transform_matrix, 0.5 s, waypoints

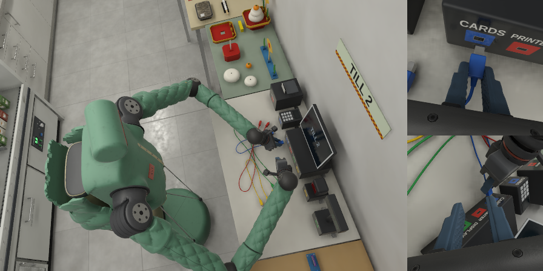R 747 -23 1014, 5 72 -70, 5 69 72, 29. L 808 134 894, 68 0 -74, 1 -100 0, 18. Base. Camera 479 -550 2468, -5 47 -88, 97 -17 -15
right matrix: -0.997 0.054 0.054 0.747 0.076 0.693 0.717 -0.023 0.001 0.719 -0.695 1.014; gripper: 0.029
left matrix: 0.737 0.006 0.675 0.808 0.008 -1.000 0.001 0.134 0.675 0.005 -0.737 0.894; gripper: 0.018
base: 0.000 0.000 0.000

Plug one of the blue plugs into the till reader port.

left matrix: 0.740 -0.003 0.672 0.814 -0.007 -1.000 0.003 0.135 0.672 -0.007 -0.740 0.894; gripper: 0.000
base: 0.000 0.000 -0.001
